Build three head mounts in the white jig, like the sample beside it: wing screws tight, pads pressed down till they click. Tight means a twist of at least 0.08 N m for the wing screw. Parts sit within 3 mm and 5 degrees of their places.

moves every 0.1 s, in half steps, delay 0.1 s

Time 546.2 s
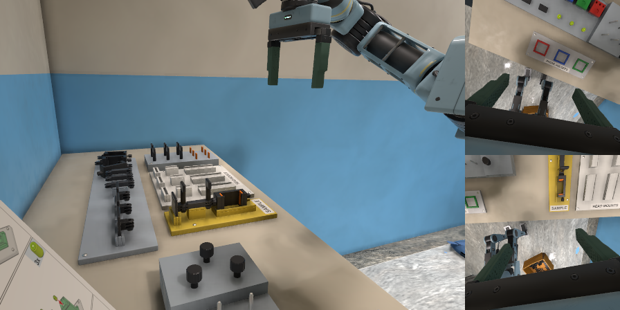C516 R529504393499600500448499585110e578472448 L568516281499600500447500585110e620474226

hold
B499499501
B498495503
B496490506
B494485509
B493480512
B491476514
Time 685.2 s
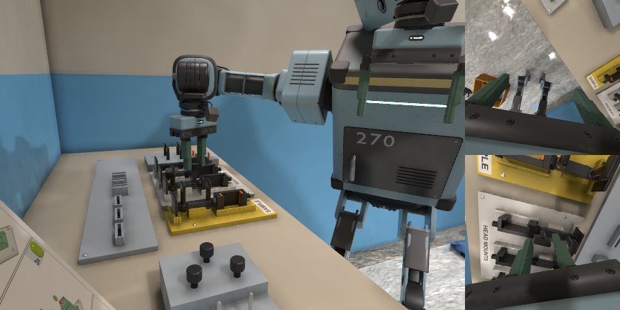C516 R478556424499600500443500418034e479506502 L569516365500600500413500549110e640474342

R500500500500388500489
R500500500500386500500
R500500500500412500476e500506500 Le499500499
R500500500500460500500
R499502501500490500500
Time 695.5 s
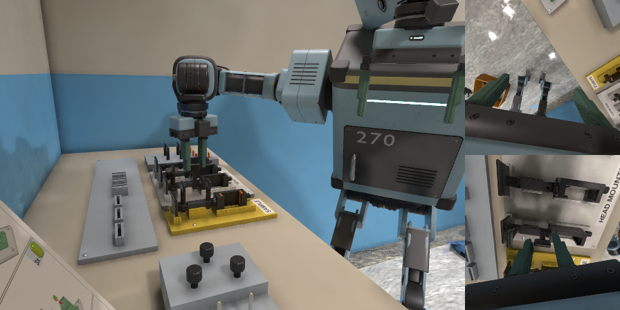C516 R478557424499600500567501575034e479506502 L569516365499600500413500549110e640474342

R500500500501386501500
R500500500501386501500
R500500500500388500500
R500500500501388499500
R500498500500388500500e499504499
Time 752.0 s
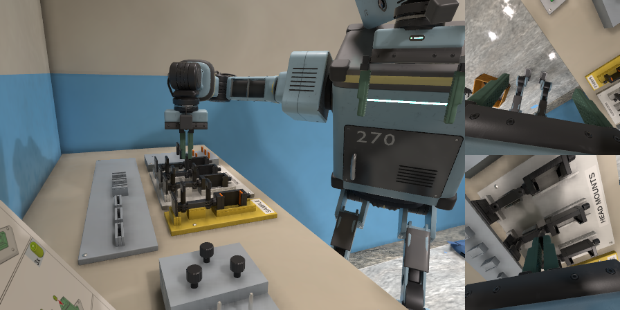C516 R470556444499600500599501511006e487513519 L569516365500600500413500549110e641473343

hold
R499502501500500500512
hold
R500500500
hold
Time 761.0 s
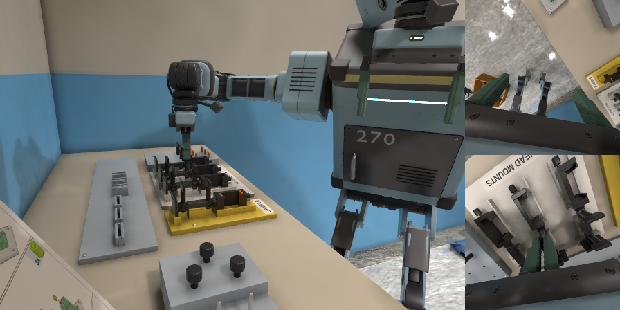C516 R470556444500600500511500401006e487512519 L569516365500600500413500549110e641472343

R500500500500514500500
R500500500500556500500
R500500500500596500500
R500500500500610500500
R500500500500612500500
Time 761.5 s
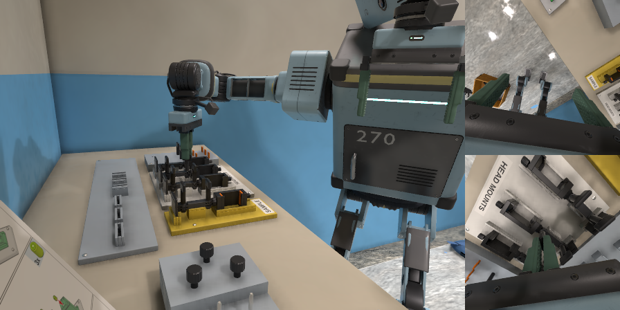C516 R470556444500600500462500408006e487513519 L569516365500600500413500549110e641472343

R500500500500612500500e499494501
R500500500500612500500 Le499506499
R500500500500612500500
R500500500500612500500
R500500500500612500500e499496501
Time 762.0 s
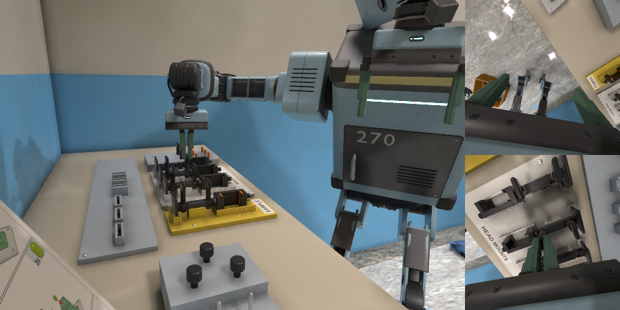C516 R470557444499600500400499499006e487513519 L569516365500600500413500549110e641473342

R499500501500612500500
R500500500500612500500
R500500500500614500500
R500500500500614500500
R500500500500612500500e499494501
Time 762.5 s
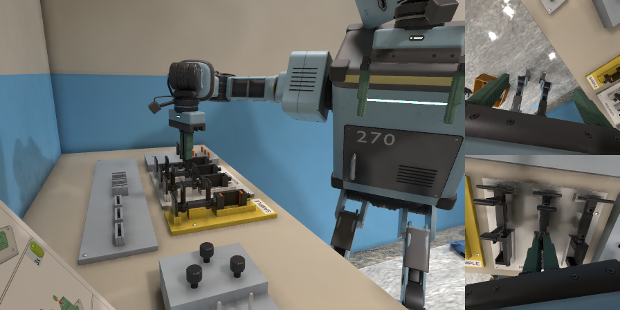C516 R470557444499600500443500582006e487513519 L569516365500600500413500549110e641473342

R500500500500612500500
R500502500500612500500
R500500500500612500500
R500500500500612500500
R500502500499612501500
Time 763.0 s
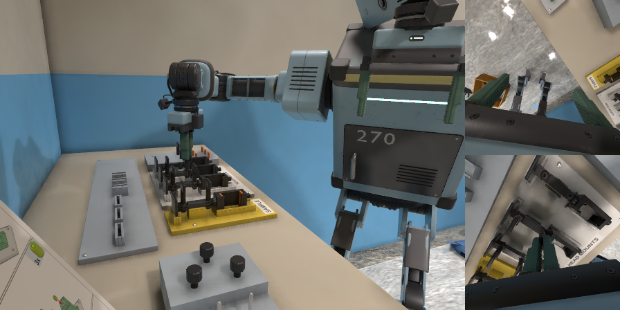C516 R470557444500600500544500590006e487512519 L569516365500600500413500549110e641473342

R499502501499614501500e500498503
R499500501500614500500
R500500500500598500500
R500502500500556500500
hold
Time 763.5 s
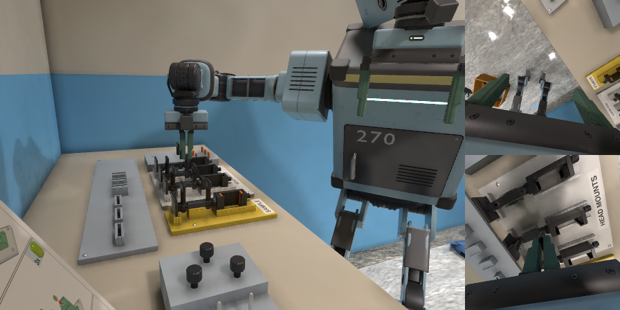C516 R470557444499600500599501514006e487512519 L569516365500600500413500549110e641473342

hold
R500500500500500500512
hold
hold
hold
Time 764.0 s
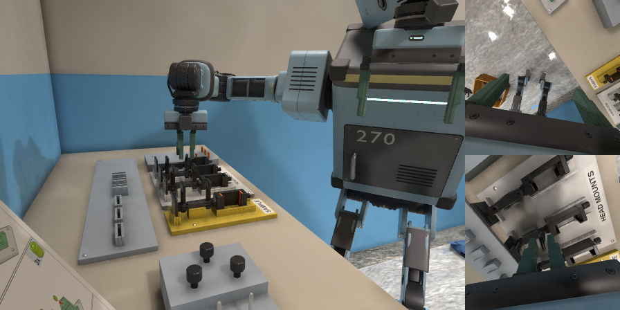C516 R470557444499600500599501511018e487513519 L569516365500600500413500549110e641473342

R500500500500498500516
R500500500500466500500
R500500500500420500500
R500500500500394500500
R500500500500388500500e499494501
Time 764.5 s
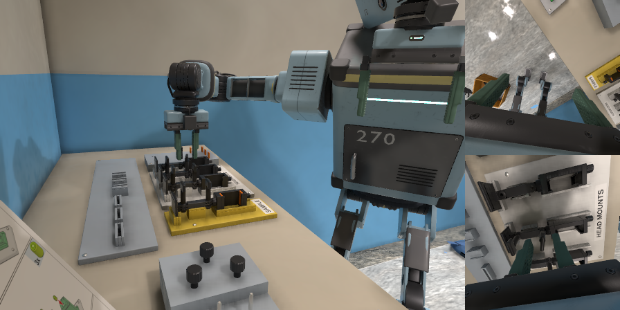C516 R470557444499600500587501549034e487513519 L569516365500600500413500549110e641473342

R500500500500388500500
R500500500500388500500
R500500500501388501500
R500500500501388501500
R500500500500388500500
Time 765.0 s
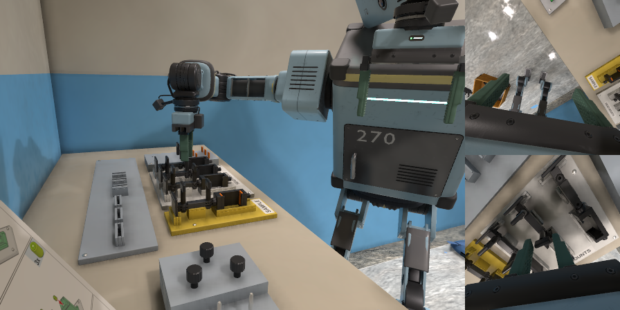C516 R470557444499600500499500600034e487512519 L569516365500600500413500549110e641473342

R500500500501388499500
R500500500501388499500e497494500
R500500500500388500500
R500500500500388500500
R500498500500386500500
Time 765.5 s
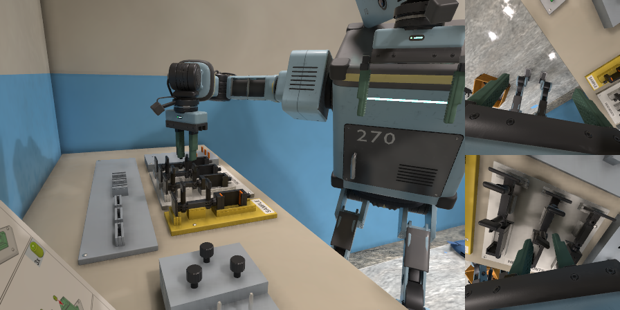C516 R470557444500600500412500547034e487512519 L569516365499600500413500549110e641473342

R500500500500386500500
R500500500500388500500
R500500500500388500500e499496501
R500500500500388500500
R500500500500388500500
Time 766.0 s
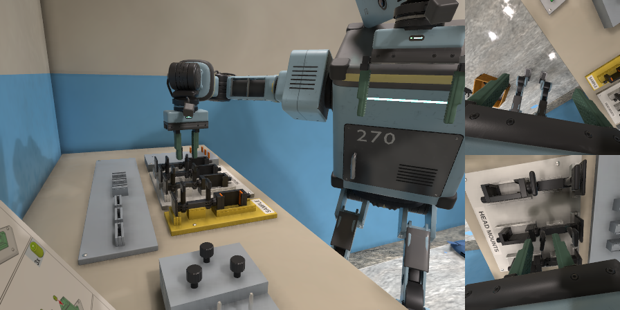C516 R470557444500600500417500445034e487512519 L569516365500600500413500549110e641473342

R500498500499388501500
R500500500499388501500
R500500500501388501466
R500500500501422501500
R500500500500468500500
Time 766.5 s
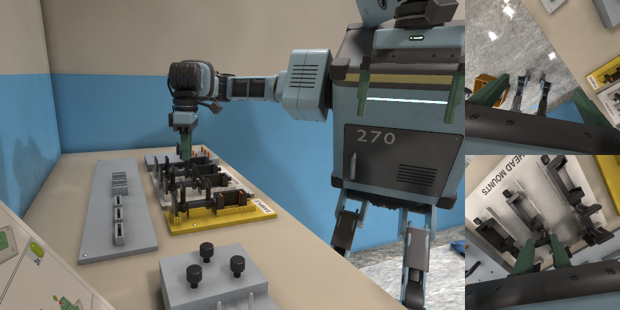C516 R470556444499600500505500400028e487513519 L569516365500600500413500549110e641473342

hold
hold
R500500500500534500500e499494501
R500500500500580500500
R500500500500606500500
